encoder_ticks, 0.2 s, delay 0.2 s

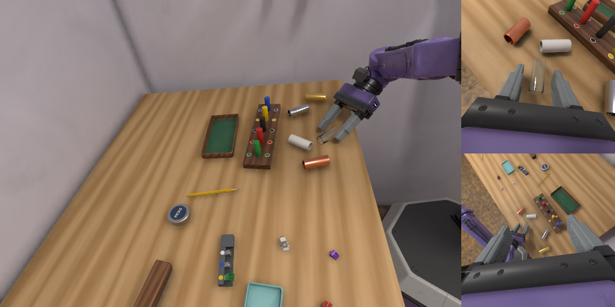R joints 169 -14 -31 102 90 -94 113, 513 -253 416, 40 55 -73, 79 -61 -2, 94. L joints 85 -16 61 80 6 122 92, 476 -75 25, 71 39 -59, 48 -88 0, 48. Torso joints 727. Camera 681 490 512, 9 -73 -67, -99 3 -17
3976,1891,1698,3206,3070,982,3333,94,3015,1863,2741,2960,2121,3437,3096,48,727

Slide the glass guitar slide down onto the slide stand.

3976,1891,1698,3206,3070,982,3333,94,3007,1863,2738,2954,2118,3432,3099,17,727
